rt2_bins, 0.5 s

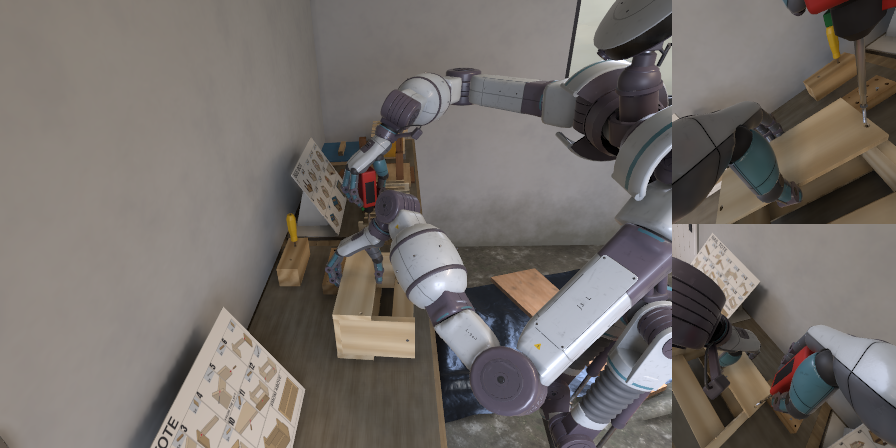R 620 -141 1164, -1 1 -100, 92 39 -1, 35, tips 22 29 153, 31 84 154, 6 85 155. L 649 -10 987, -2 1 -100, -100 5 2, 88, tips 22 -5 153, 29 -113 155, 6 -114 154. Base. Camera 536 945 1704, 14 -86 -49, -99 -11 -9

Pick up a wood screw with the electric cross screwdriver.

0 127 127 127 128 128 128 210 128 128 128 128 128 128 128 128 128 128 128 128 128 128 128 97 128 128 128 128 128 128 128 128 128 128 128 128
